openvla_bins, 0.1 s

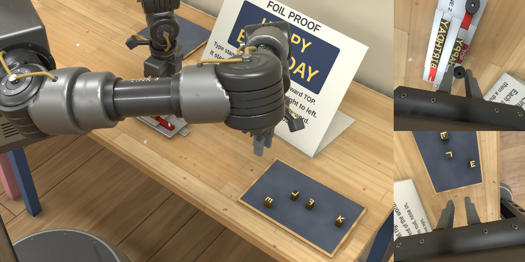R 147 34 1279, 0 70 71, -63 55 -55, 23. L -84 -109 1497, -1 70 71, 53 -60 60, 24. Base. Camera 1055, 1 -70 -71

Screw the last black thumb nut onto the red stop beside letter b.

128 128 128 128 128 128 53 130 141 119 127 116 115 1 128 128 128
